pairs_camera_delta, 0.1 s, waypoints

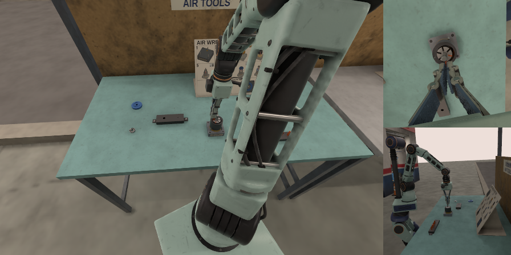R 95 -62 695, -6 63 78, 8 78 -62, 2. Camera 624, 0 -63 -78

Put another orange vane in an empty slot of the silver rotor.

position x=-1 y=+13 z=+16 rotation rx=+0.4 ry=+2.1 rz=-1.2 grip=-2
